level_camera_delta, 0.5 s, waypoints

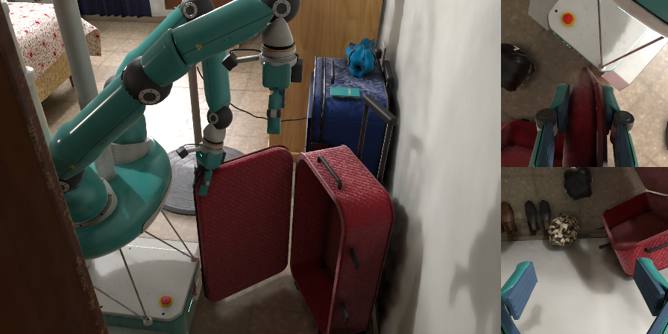R 48 460 803, 0 100 0, 14 0 99, 96. L -161 844 1071, -29 94 -18, -50 1 87, 31. Camera 1420, -1 58 81, 100 1 0

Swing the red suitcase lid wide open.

R500500500 L497500504501502501497
